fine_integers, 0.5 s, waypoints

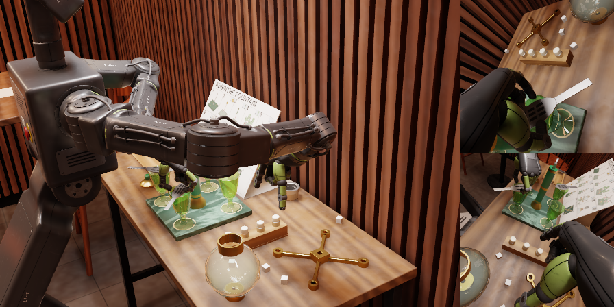R 395 -334 220, -26 2 -97, 5 100 0, 72, tips 15 -12 123, 15 106 123, 6 43 74, -10 40 66, -21 40 59. L 278 -47 133, -1 0 -100, -70 71 0, 23, tips 16 -20 107, 17 -71 108, 6 -45 63, -10 -43 56, -22 -42 51. Base. Camera -186 -1270 858, 42 80 -43, 87 -49 -7
39524,-33438,22016,-748,-28804,-145,7158,1493,-1207,12275,1519,10555,12336,577,4348,7438,-1018,4023,6591,-2136,3951,5911,27753,-4714,13291,11953,-28998,-52,2298,1614,-1999,10725,1690,-7128,10849,618,-4466,6267,-1006,-4312,5572,-2209,-4204,5102,0,0,0

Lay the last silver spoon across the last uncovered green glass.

39516,-33422,22027,-749,-28805,-131,7161,1502,-1140,12318,1595,10508,12381,576,4299,7509,-1026,4022,6570,-2104,3955,5915,27775,-4740,14262,11829,-29045,-67,2477,1670,-1881,10627,1605,-7479,10753,618,-4292,7306,-1002,-4071,6310,-2118,-3945,5680,-17,-8,0
